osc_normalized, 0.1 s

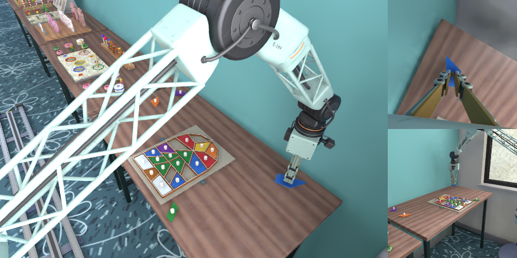R 934 -94 91, 1 0 -100, -94 -35 -1, 13. Base. Camera 277 -363 863, 45 60 -66, 80 -60 0

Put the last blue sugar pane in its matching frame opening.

[-0.059, 0.128, 0.005, 0.004, 0.001, -0.030, 0.87, 0.000, 0.000, 0.000]
